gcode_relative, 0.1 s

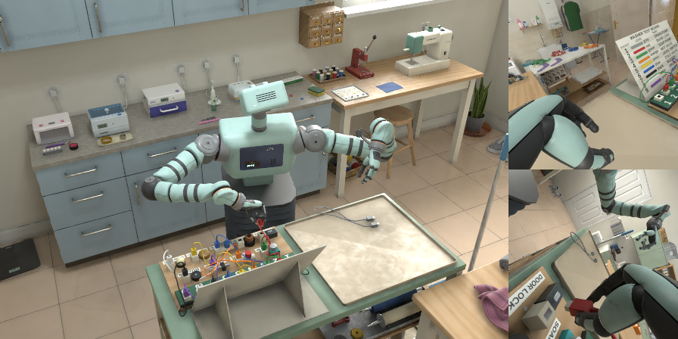R 448 -60 108, 27 29 -92, -23 95 23, 6, tips 14 26 105, 13 51 105, 6 38 53. L 430 332 243, 0 -51 -86, -100 0 0, 16, tips 13 -19 105, 12 -59 105, 5 -36 62. Base. Camera 1916 -290 1320, -83 12 -55, 16 99 -2

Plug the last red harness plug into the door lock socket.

T1 G91 G1 X-0.3 Y0.0 Z-6.1 A0.0 B0.0 C0.2 S0.0
T1 M100 (thumb) -0.5 -4.0 2.0
T1 M100 (index) -0.9 4.0 2.0
T2 G91 G1 X0.0 Y0.0 Z0.0 A0.0 B0.0 C0.0 S16.0
